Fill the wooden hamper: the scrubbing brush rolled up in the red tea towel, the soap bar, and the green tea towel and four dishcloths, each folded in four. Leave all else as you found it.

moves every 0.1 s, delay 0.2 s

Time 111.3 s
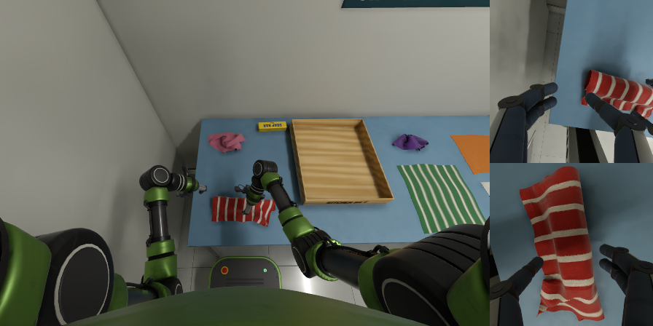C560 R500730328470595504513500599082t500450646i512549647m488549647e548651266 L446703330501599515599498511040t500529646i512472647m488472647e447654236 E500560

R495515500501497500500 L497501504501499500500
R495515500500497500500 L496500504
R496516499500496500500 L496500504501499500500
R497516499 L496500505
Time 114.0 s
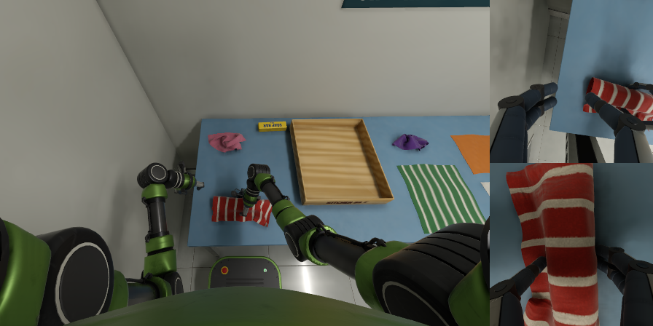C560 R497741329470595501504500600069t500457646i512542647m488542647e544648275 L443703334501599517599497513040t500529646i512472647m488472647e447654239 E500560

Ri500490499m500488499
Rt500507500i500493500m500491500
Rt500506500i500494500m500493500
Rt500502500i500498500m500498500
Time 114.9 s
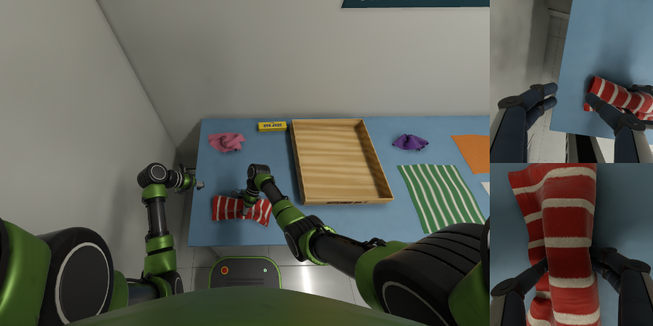C560 R497741329470595501504500600051t500466645i512533646m488534646e544648275 L443703334501599517599497513040t500529646i512472647m488472647e447654239 E500560

Rt500514497i500489499m500489498
Rt500518495i500486497m500485497
Rt500518495i500486497m500486497
Rm500486497
Ri500485497
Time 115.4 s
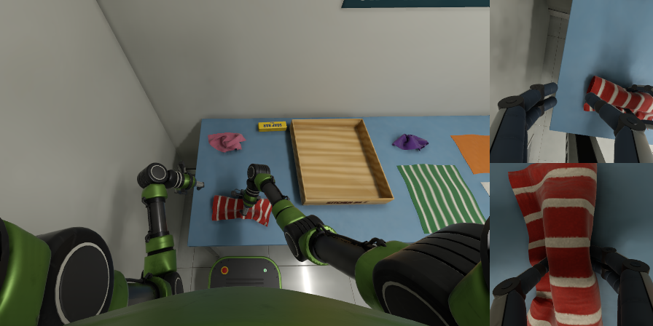C560 R497741329470595501504500600047t500468645i512532646m488532646e543648275 L443703334501599517599497513040t500529646i512472647m488472647e447654239 E500560

hold
hold
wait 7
R501493499500501500500
R501487499500502500500
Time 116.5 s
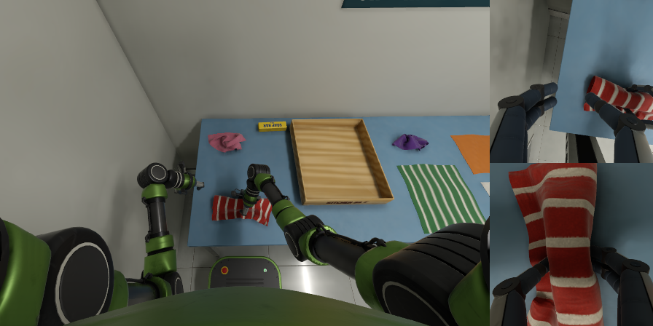C560 R497741329470595501504500600047t500468645i512532646m488532646e544648275 L443703334501599517599497513040t500529646i512472647m488472647e447654239 E500560

R501483499500503500500
R500482499500503500500 L501499498
R501482499500503500500
R501482499500503501500
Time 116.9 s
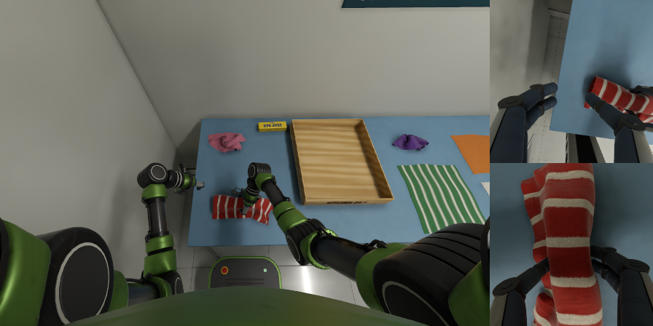C560 R497737329470595502507500600047t500468645i512532646m488532646e545649272 L443703334501599517599497513040t500529646i512472647m488472647e447654239 E500560

R501483499500503501500
R501485498500503500500
R501485499500503500500
R501486499500504500500
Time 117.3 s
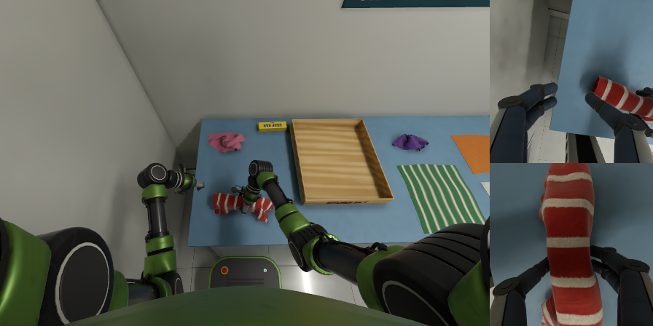C560 R497731329469595503511500599047t500468645i512532646m488532646e546651269 L443703334501599517599497513040t500529646i512472647m488472647e447654238 E500560

R501487499500507500500
R502487499500510500500
R502487499500513500500
R503487499500514500500
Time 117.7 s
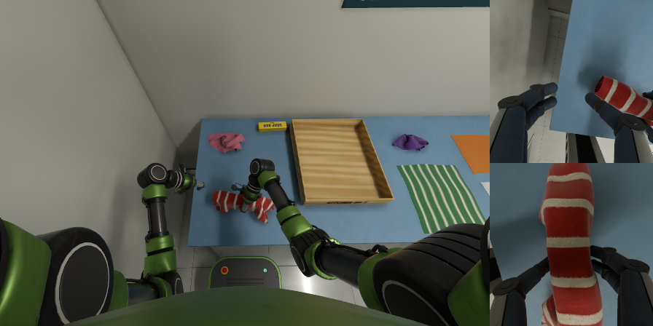C560 R497726329470595505518500598047t500468645i512532646m488532646e548651266 L443703334501599517599497513040t500529646i512472647m488472647e447654238 E500560

R503488499500514500500
R504488499501513500500
R504488499501513500500
R505488499500513500500
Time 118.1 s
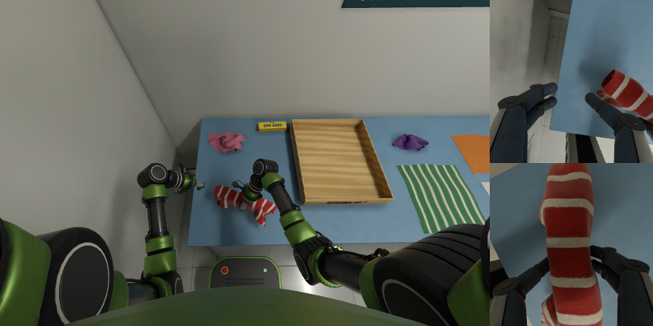C560 R498722329472595510534500594047t500468645i512532646m488532646e550652261 L443703334501599517599497513040t500529646i512472647m488472647e447654239 E500560

R505489499500513501500
R505489500500513501500
R505490500500514500500
R506489500500514500500
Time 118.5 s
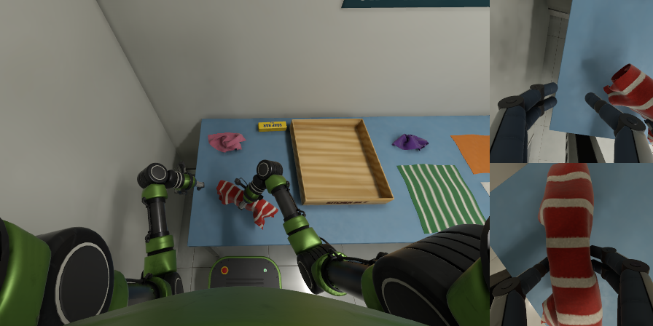C560 R500718329473595515549500587047t500468645i512532646m488532646e552653256 L443703334501599517599497513040t500529646i512472647m488472647e447654239 E500560

R507490499500514500500
R507490500501513500500
R507491500501513500500
R507491500501513500500
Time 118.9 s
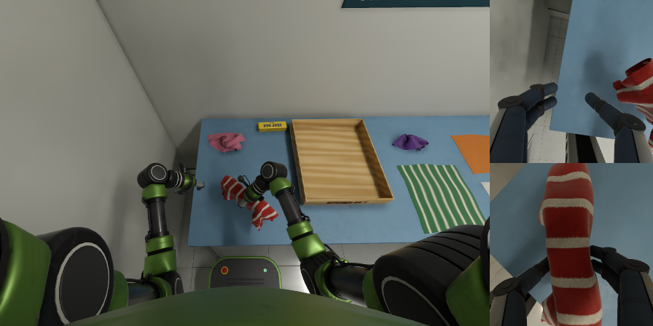C560 R502715330476595519564500577047t500468645i512532646m488532646e554654251 L443703334501599517599497513040t500529646i512472647m488472647e447654239 E500560

R507492500500513500500
R507493499500513500500
R505495500
R502497499
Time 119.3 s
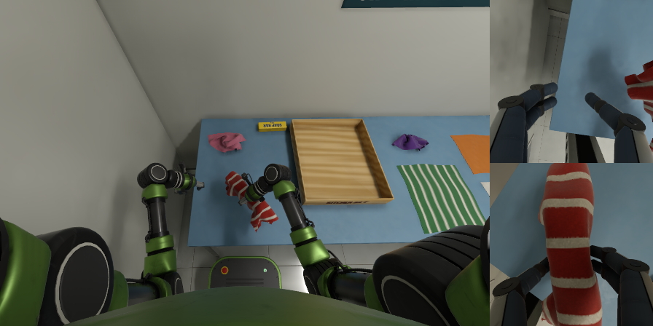C560 R505712330480595523575500566047t500468645i512532646m488532646e555654247 L443703334501599517599497513040t500529646i512472647m488472647e447654239 E500560

hold
R500499499500501500500
hold
hold
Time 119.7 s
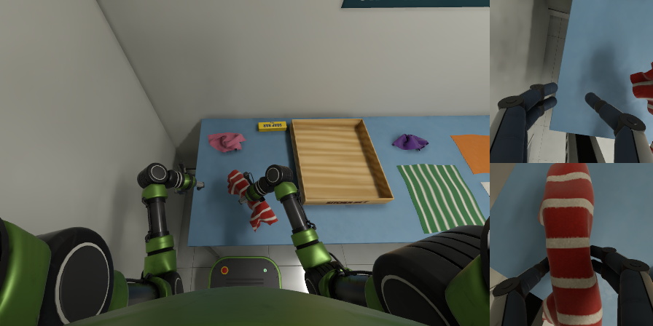C560 R505711330481595524579500561047t500468645i512532646m488532646e556654245 L443703334501599517599497513040t500529646i512472647m488472647e447654239 E500560

hold
hold
hold
hold
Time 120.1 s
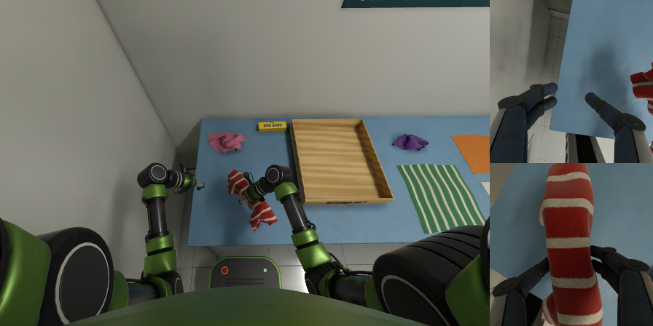C560 R505711330482595524579500561047t500468645i512532646m488532646e556654245 L443703334501599517599497513040t500529646i512472647m488472647e447654239 E500560

hold
hold
hold
hold
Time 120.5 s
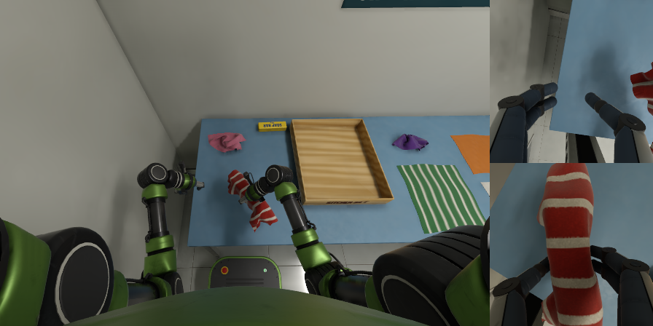C560 R505711330482595524579500561047t500468645i512532646m488532646e556654245 L443703334501599517599497513040t500529646i512472647m488472647e447654239 E500560

hold
hold
hold
hold
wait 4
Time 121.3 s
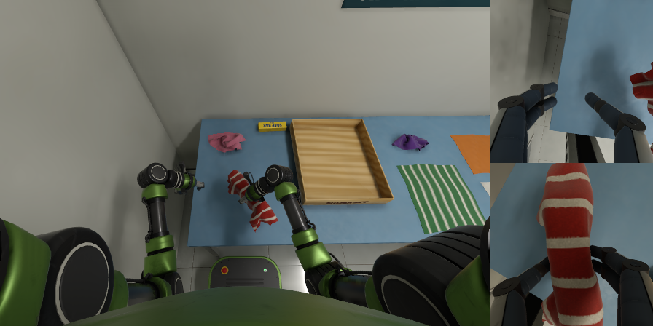C560 R505711330481595524579500561047t500468645i512532646m488532646e556654245 L443703334501599517599497513040t500529646i512472647m488472647e447654239 E500560

hold
hold
hold
hold
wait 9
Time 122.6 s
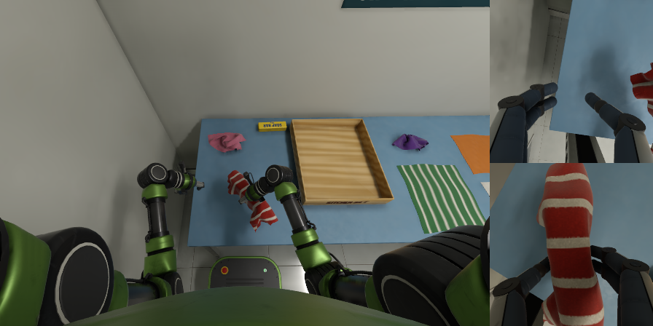C560 R505711330482595524579500561047t500468645i512532646m488532646e556654245 L443703334501599517599497513040t500529646i512472647m488472647e447654239 E500560

hold
hold
hold
hold
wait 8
